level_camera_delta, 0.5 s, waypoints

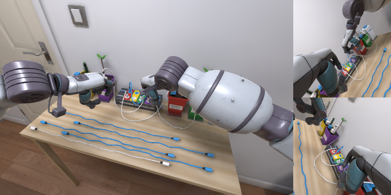R 25 426 489, 5 99 12, -41 -9 91, 10, tips 25 37 133, 26 80 135, 8 54 93. L -169 366 419, 10 93 35, -65 33 -69, 12, tips 24 -35 133, 26 -81 135, 8 -54 93. Base. Camera 578, 1 65 76, 100 -2 0

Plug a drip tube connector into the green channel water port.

R623550389489557508499t500500500i500500501m500500500 L559480479505492495501t500500500i500500500m499500500 B500500500
